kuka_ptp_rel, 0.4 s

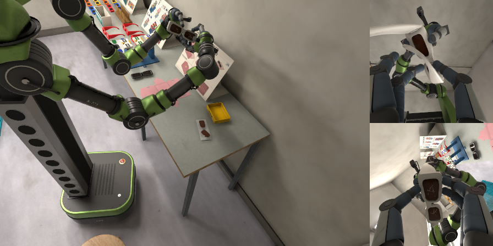R joints -16 38 87 98 -64 149, 589 167 468, -28 92 -27, -39 -36 -85, 38, tips 0 -28 145, 12 27 146, -12 27 146. L joints 24 20 104 135 -75 124, 549 203 491, 18 -98 10, -1 10 100, 40, tips 0 11 146, 12 -71 147, -12 -21 147. Torso joints 639. Base. Camera 419 -743 949, 13 64 -76, 99 -11 8

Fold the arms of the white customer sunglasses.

R: PTP_REL {A1 0.04, A2 0.01, A3 -0.05, A4 0.06, A5 -0.03, A6 -0.03}
R: GRIP(23.2)
L: PTP_REL {A1 5.84, A2 -5.78, A3 9.63, A4 -4.19, A5 5.76, A6 7.40}
L: GRIP(38.9)
L: SET_thumb({thumb_x 0.0, thumb_y -1.1, thumb_z 0.6})
